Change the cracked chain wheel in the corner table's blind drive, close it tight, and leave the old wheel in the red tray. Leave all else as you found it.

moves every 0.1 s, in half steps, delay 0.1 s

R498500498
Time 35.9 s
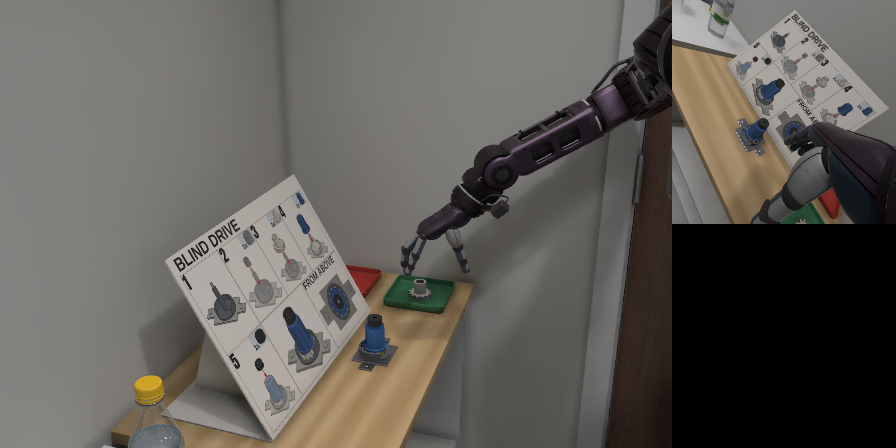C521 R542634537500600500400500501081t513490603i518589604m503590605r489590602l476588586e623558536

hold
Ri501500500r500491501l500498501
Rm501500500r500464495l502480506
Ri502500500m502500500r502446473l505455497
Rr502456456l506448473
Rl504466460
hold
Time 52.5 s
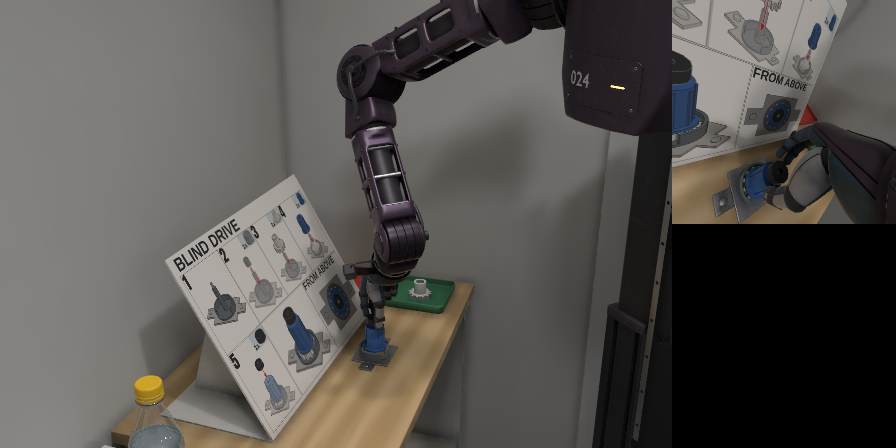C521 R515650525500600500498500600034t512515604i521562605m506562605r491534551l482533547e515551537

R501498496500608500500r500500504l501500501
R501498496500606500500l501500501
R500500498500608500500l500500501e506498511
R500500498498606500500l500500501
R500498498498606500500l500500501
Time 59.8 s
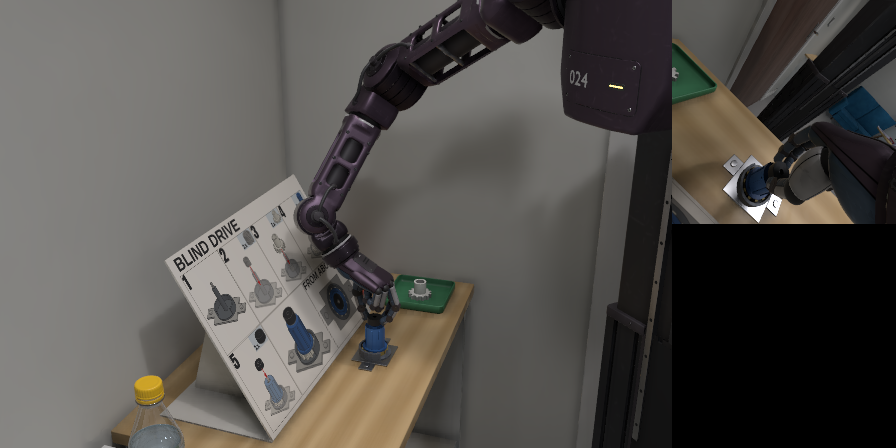C521 R515650526501600500599499490018t514524604i520553605m505556605r492536547l482535543e524553546

R498498489500390500500e462494463
R500498490500390500500e456484462
R500498490500390500500e460482463
R502498490500390500500e467486468
R501498492500390500500e478492476
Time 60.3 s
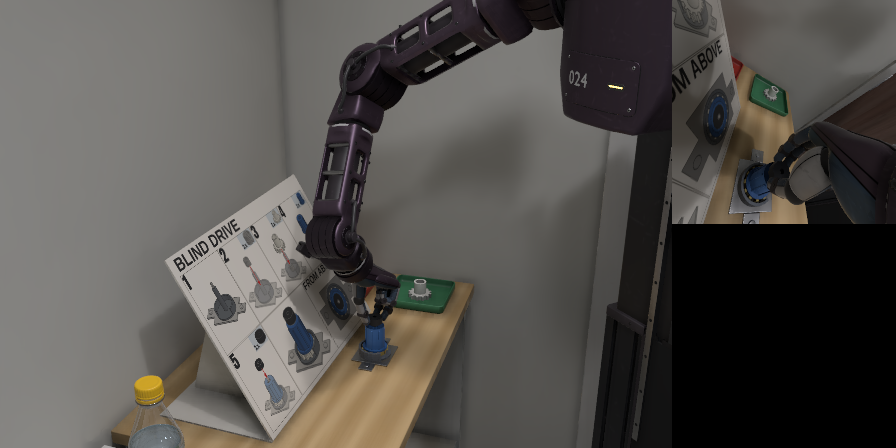C521 R514650525501600500562499579018t513525604i520554605m505556606r492536547l482535543e515550537

R503498494500392500500e488496486
R503498494500390500500
R503498494500392502500
R503498496500400502500
R505498497500416500500
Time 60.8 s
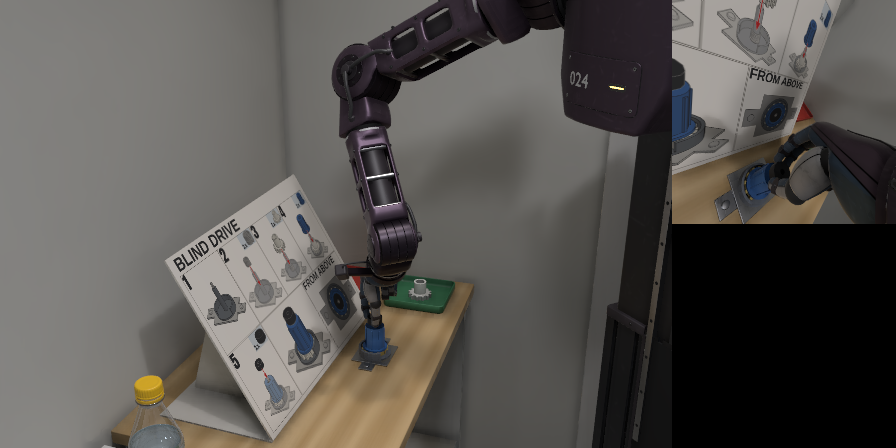C521 R514650525500600501470499595018t512525604i520553605m505557606r492536547l482535543e513550535

R502498498500444500500
R502498498500474500500
hold
hold
hold
hold
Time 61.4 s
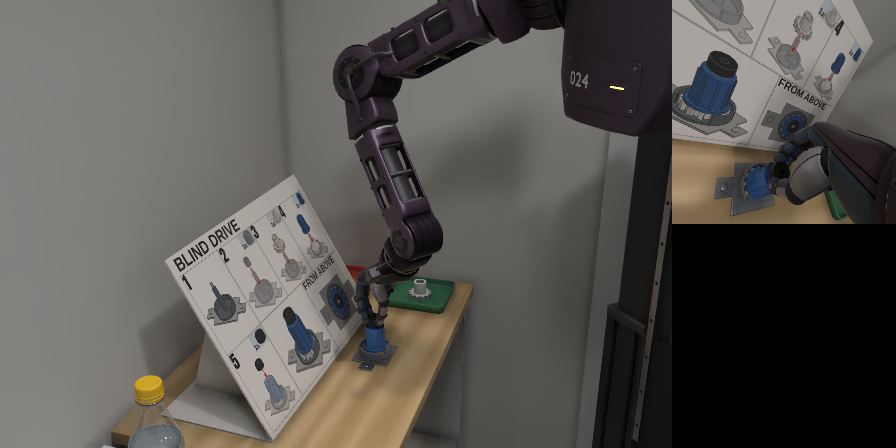C521 R514650524500600501447499585018t512525604i520553605m505557606r492536547l482535543e513550536

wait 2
Rt499514496i499495499
R502498500498502502500t499506499i500498500m500497499
Rt500499500i500501500m500501500
R502498498498506500500t500498500i500503500m500503500
R500498498498528500500t500496500i500505500m500505500
R500500498500556502500t500493500i499507500m500506500r500498502l500499502
R500500498500580502500i499506500m500503500r500498503
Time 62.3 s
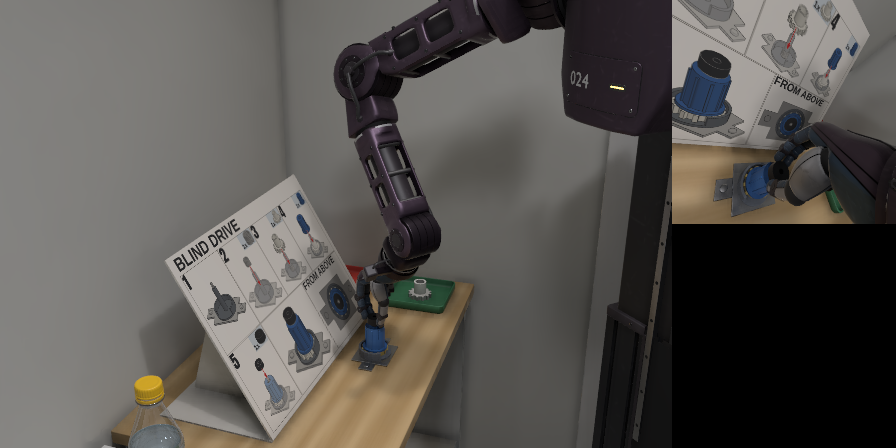C521 R514649525500600500460500592026t512521605i521557605m505561606r492536547l482535543e514550536

R499498496500598500500t500497500r500498506l501498505
R499498496500606500500i500501500l500499502
R500500498500608500500
R500500498498606500500r500500502l500500501e503498507
R502498498498606500500r500500502
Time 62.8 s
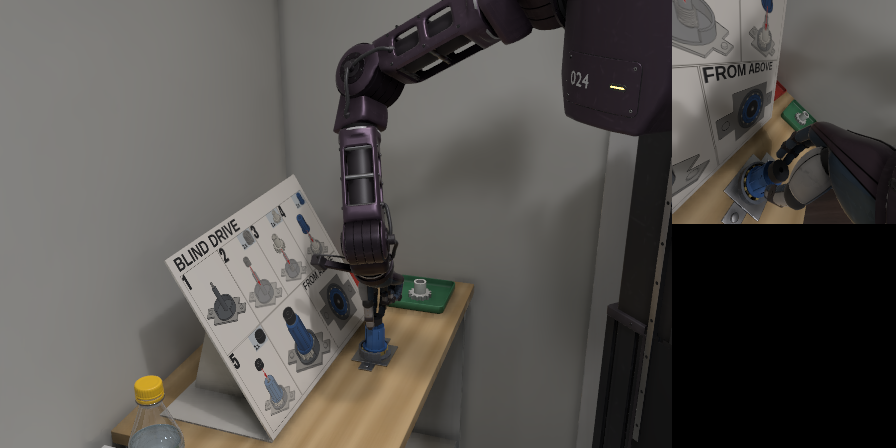C521 R514649525499600500550500587033t512517605i520562605m505563606r492534553l482533547e515551537

R500498498500608500500
R502498498500608498500l500500501
R502500498498608500500l500500501
R502500498498606500500l500500501
R502498498500606500500l501500502
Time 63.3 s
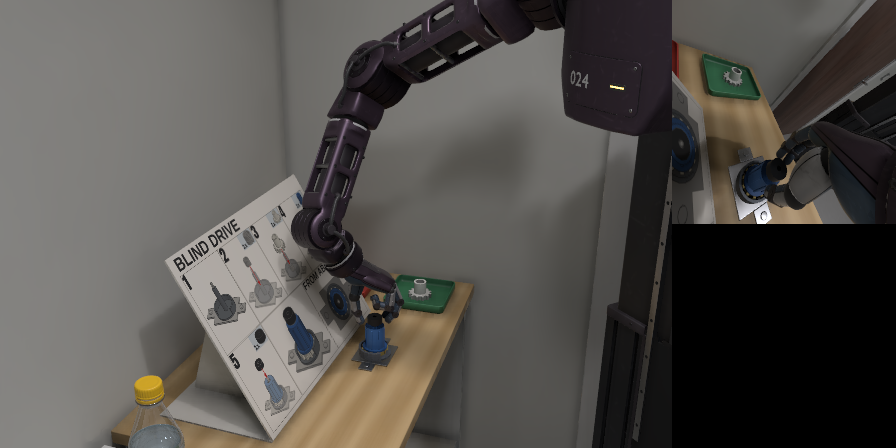C521 R514650524500600501600500504033t512517605i520562605m505563606r492534555l482533549e520551543

R502498500500606500500
R502498500498606500500
R502500500498606502500
R502500498500608502500
R502498498500608500500
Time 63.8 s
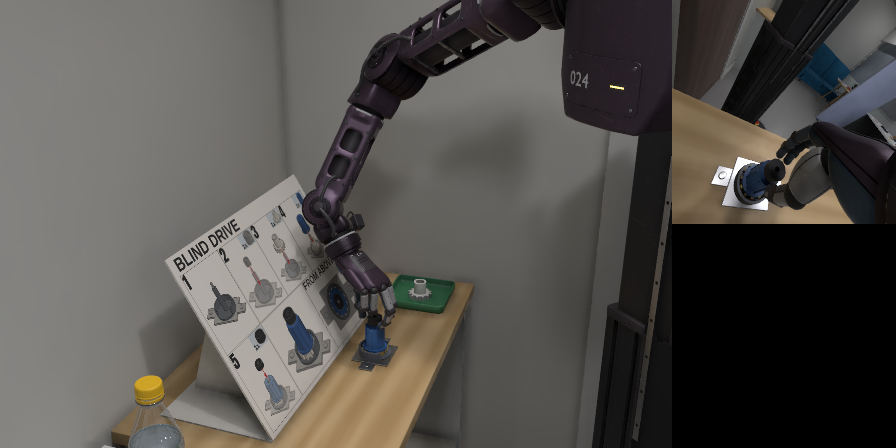C521 R514650524500600501549500413033t512517605i520562605m505563606r492534555l483533550e530548554

R504498499498608500500
R504498499498602502500
R504498499500588502500
R502500498500574500500
R503502494500568500500
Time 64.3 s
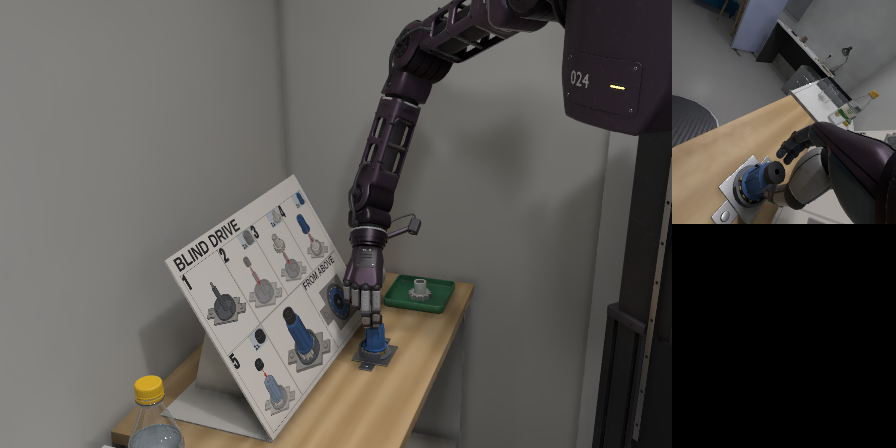C521 R514649525501600500469500405033t512517605i520562605m505563606r492534555l483533550e542545563

R503502492500566500500
R505500495500564500500
R505498497500562502500t501501500
R503498496500570502500
R500500498502588502500
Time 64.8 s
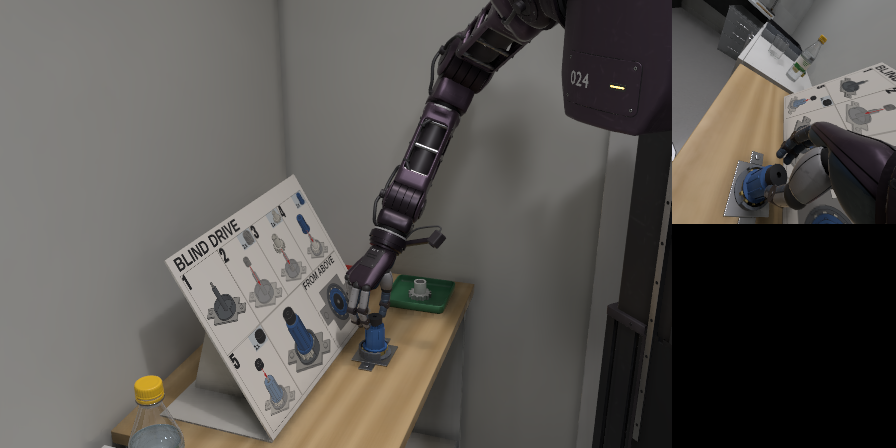C521 R514649524501600498416500446034t512516605i520562605m505563606r492534555l483533550e568556564

R502500500502602500500
R502498500502608500500
R502498498504608501500
R501502496504608499500e546580337
R499502494502610498500e500556380
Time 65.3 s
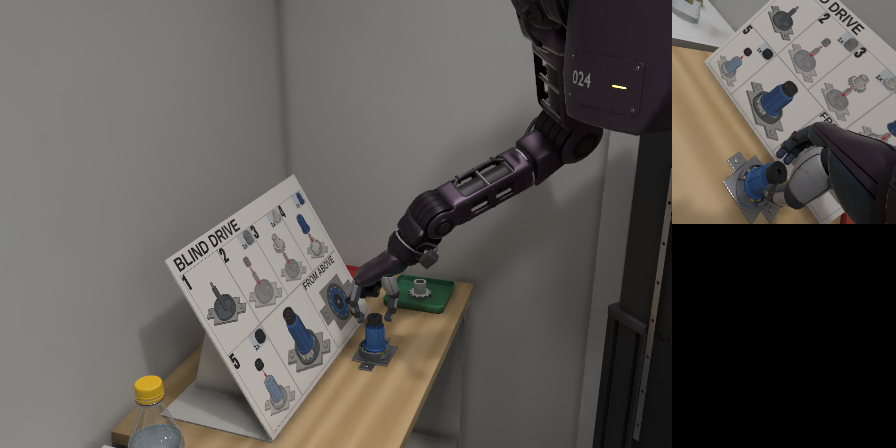C521 R515649525501600498405501530033t513517605i520562605m505563606r492534555l483533550e598582528

R495500493502608500500e469540422
R495498495504600503500e457534430
R495496495504584501500
R497496493504558501500
R497496491502528500500
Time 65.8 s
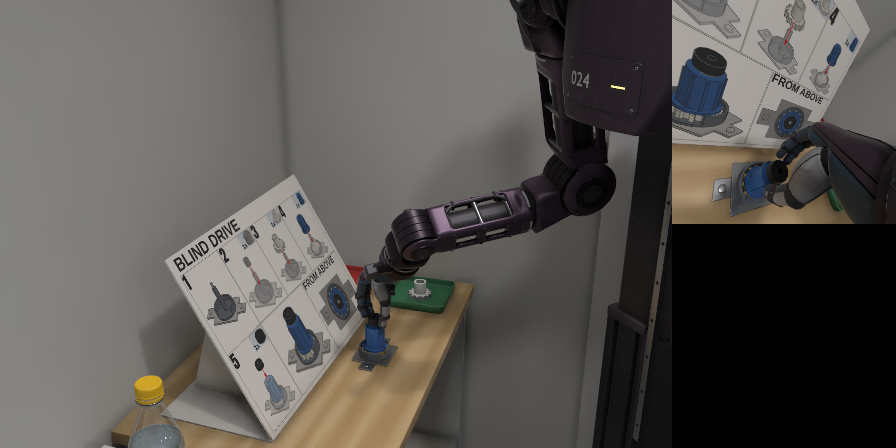C521 R515650525500600498463502593033t513517605i520562605m505563606r492534555l483533550e590590509

R497498495502508500500
R498498498
hold
hold
hold
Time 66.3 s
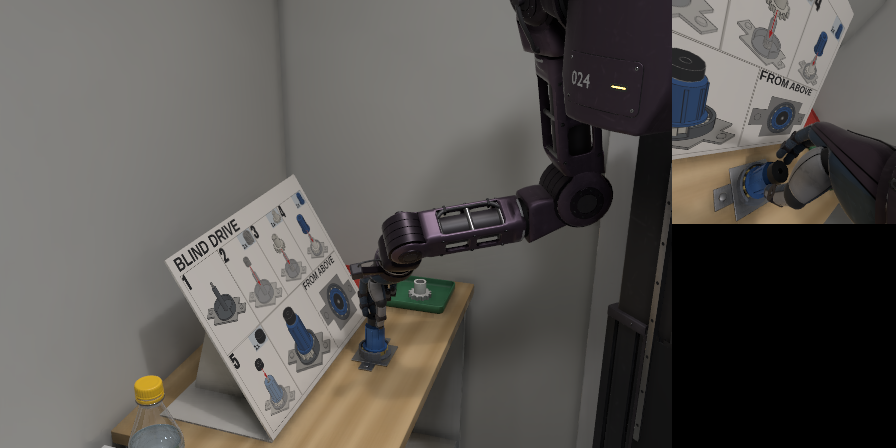C521 R514649525499600499470500595033t513517605i520562605m505563606r492534555l483533550e589590507

Rt500506500i500495500m500494499
R498500498500498500500
R498500498500496500500i500495500m500494500
R498500498502496498500t500505500i500495500
Rt500504500i500495500m500501500
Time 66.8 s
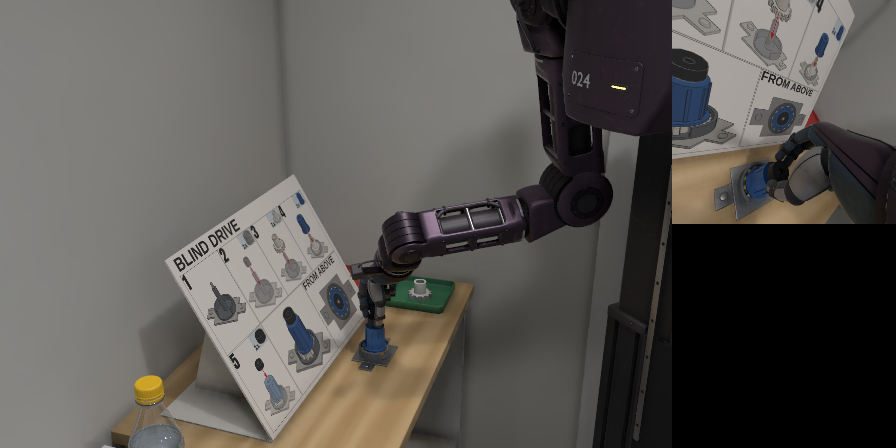C521 R514649525500600500468500595023t513522605i520557605m505558606r492534555l483533550e589590508

R500500498500494500500t500499500i500495500m500501499
R500500498500470500500t500504498i499498499m500496498
R498500498500444500500t501511497i499495498m500492498r500500498l500500498e526478573
R498500498500420500500i499496498e524460620
R500500498500400500500t501512497i499495499r500500497
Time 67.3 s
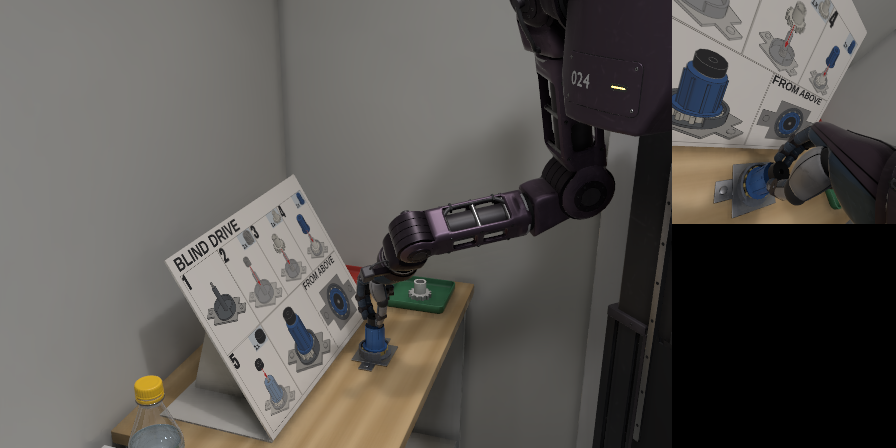C521 R514649525500600501442500581019t513523604i520554605m505556605r492534554l482533549e593586522

R500500498500394500500t500514496i499495499l500500498
R498498498498392502500t499516495i499494498m500494498r500500498
R498498498498390500500t499517495i499493498m499493498r500500498l501500498
R496500497498392500500t499518494m499492497r500500498l501500498e406404622
R496500497498392500500r500500498
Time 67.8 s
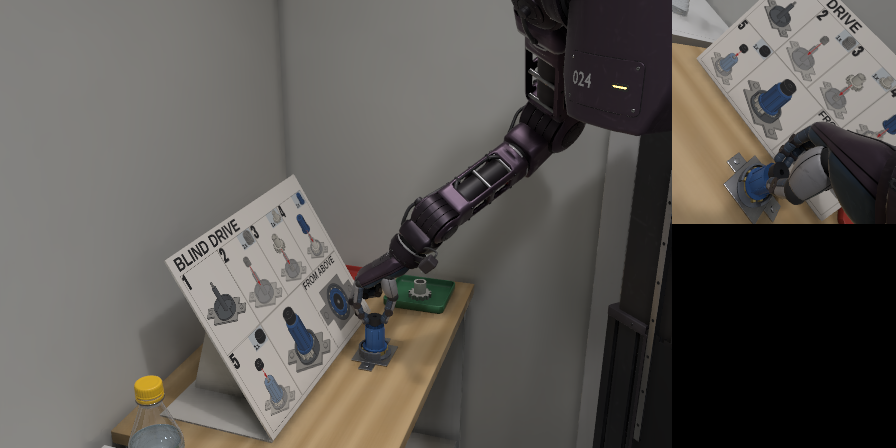C521 R515650524500600501400500497018t514524604i519553605m505555605r492534551l483533546e582565556

R496498497500392500500r500500498l500500498
R494498497500396500500
R492498497498402500500
R492498497498404500500t499518494i500497499m501494498r499501499l500501499
R492496499500404500500e406480478
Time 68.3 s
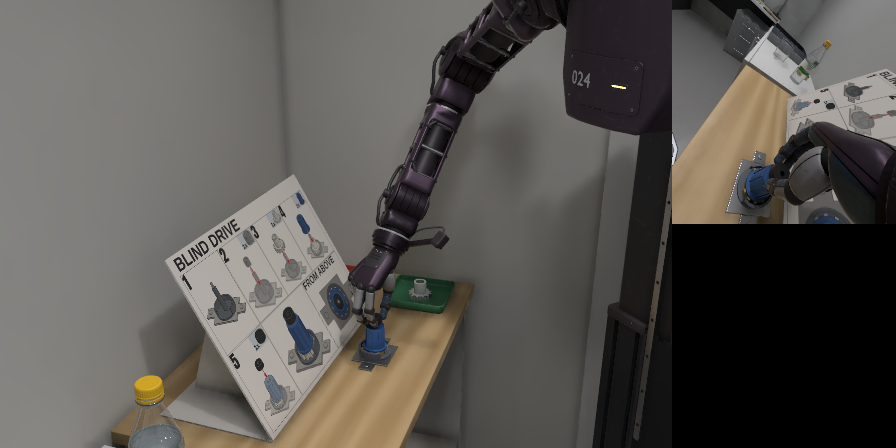C521 R515650524499600500452499412018t514522605i519551604m504553604r492534549l482533544e548548564

R492496499500400500500
R494498497500394500500
R493498495500392500500t496518494i499496499m500495498r500501499l500501499
R493498493502392498500
R493498493502390500500
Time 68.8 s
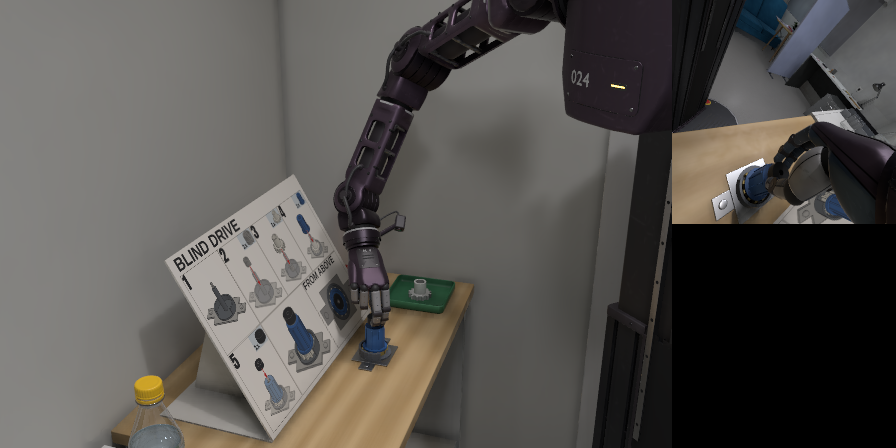C521 R515649525500600499544500410018t515523604i520553605m505555605r491535547l482535543e534549556

R493498491500390500500
R493498491500390500500
R494498489502390500500
R496498489502390500500t496518494m500493497r500501499
R496498489500390500500
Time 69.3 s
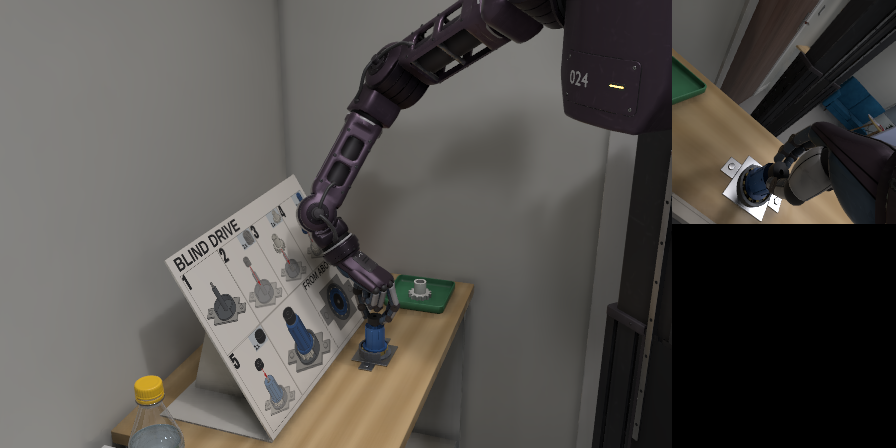C521 R515649526501600500598499480018t514524604i520553605m505555605r492535547l482535543e524553546

R496498487500390502500t495517494i499494498e462494463
R498498487500390502500e456484462
R500498490500390500500e456482462
R500498490500392500500e467486468
R502498490500392500500e481492479
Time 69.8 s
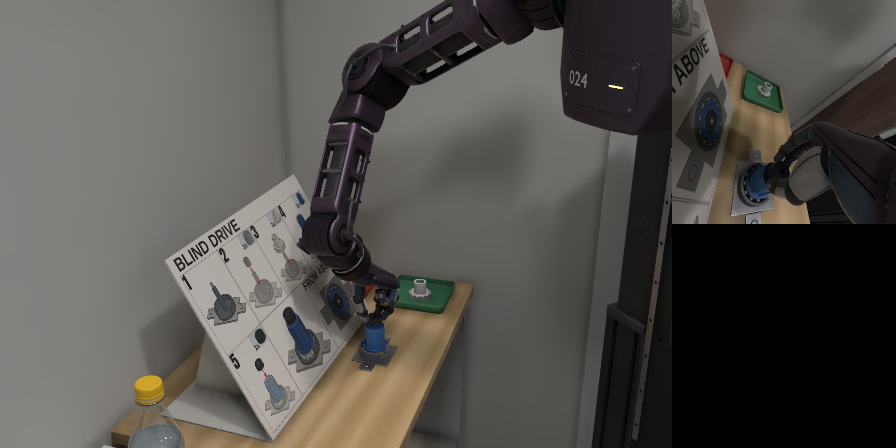C521 R514649525500600501569499572018t513524604i520553605m506556605r492536547l482535543e514550537

R503498492500392500500e490498486
R503498492500390500500e493498493
R503498494498390500500
R503498494498400502500t499516495m499490497
R503498496500418502500
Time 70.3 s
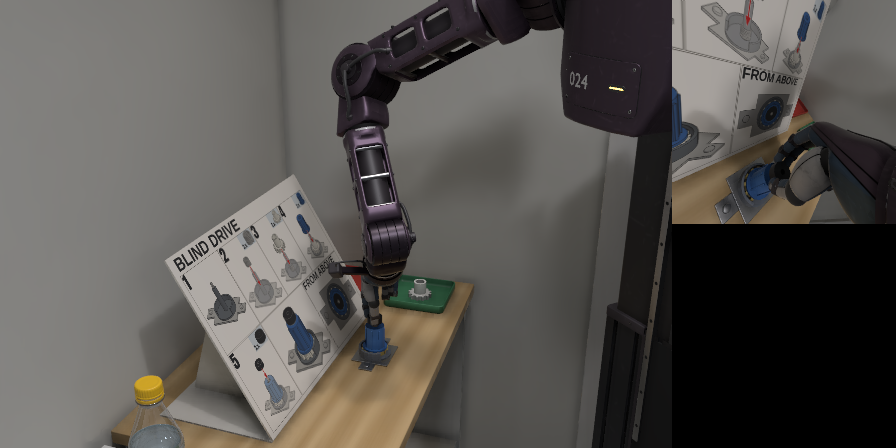C521 R514649525501600500477500597018t511525604i520553605m506557605r492536547l482535543e513550535

R503498496500444500500
R502498498500472500500
R502498498
hold
hold
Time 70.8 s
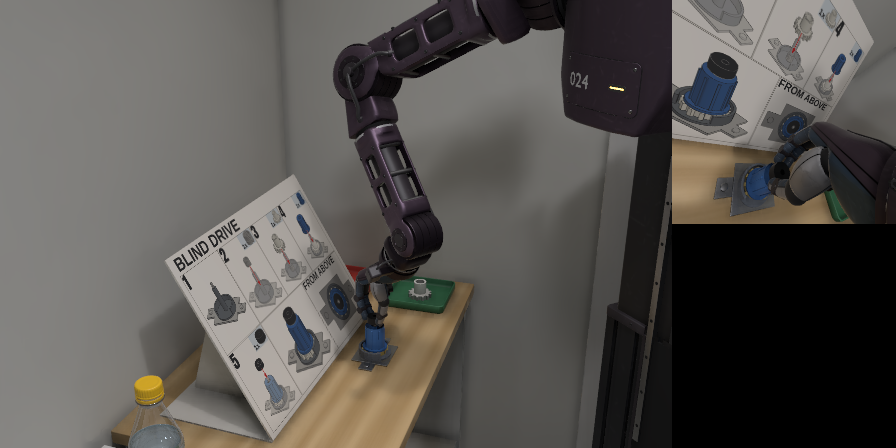C521 R514649525501600501446500584018t512524604i520553605m505556605r492536547l482535543e514550536

R502498498500500500500
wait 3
Rt499510497i499497499m500494498
R502498498498502502500t500502500i500499500m500499500
R502498498498504502500t500498500i500502500m500502500
R502498498498508502500t500496500i500504500m500504500
R500498498498530502500t499494500i500507500m500506500r500499501l500499501
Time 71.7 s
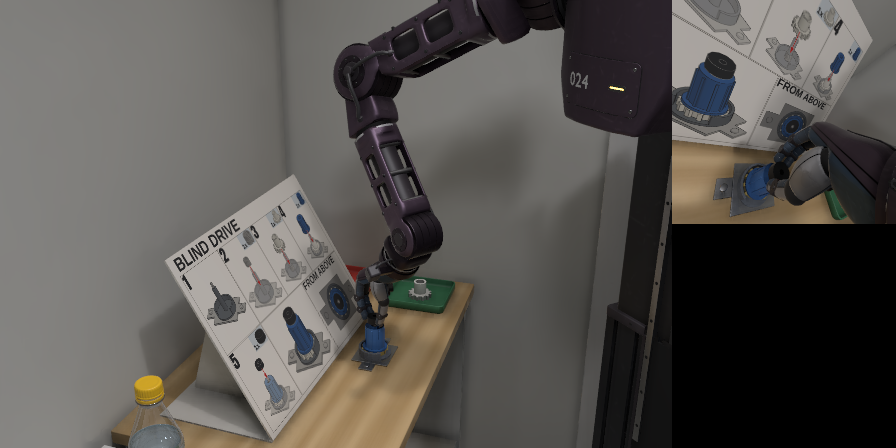C521 R514649525500600500451500587024t512521604i520556605m505559605r492536547l482535543e514550537

R499498496500554502500t500494500i500508500
R499500496500580500500t500496500i500505500m500502500r500500504l500498504
R501500496500598500500r500499504l500499503
R501498496500608500500r500499506
R501498496500608500500l501500504
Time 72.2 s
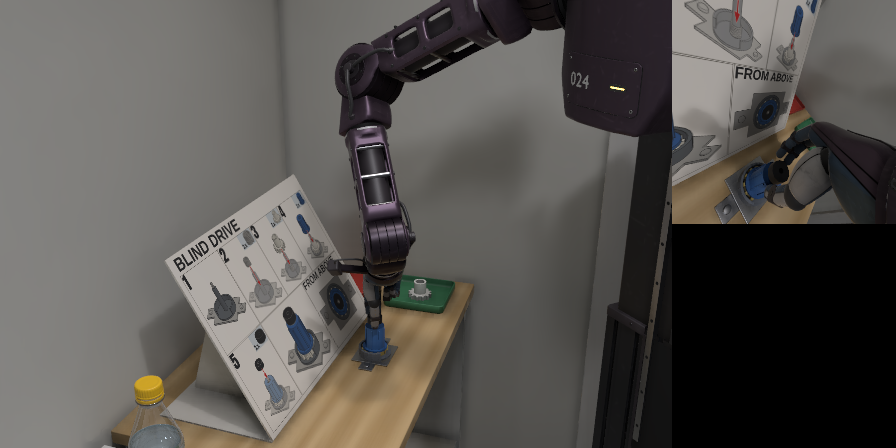C521 R514649525499600501522500598033t512516604i520562605m505562605r492534551l481533546e514551536

R500500498498606500500r500500504e503498507
R500500498498606500500r500500502l501499502
R498498498500608500500l500500501
R500498498500608500500
R502500498498606500500
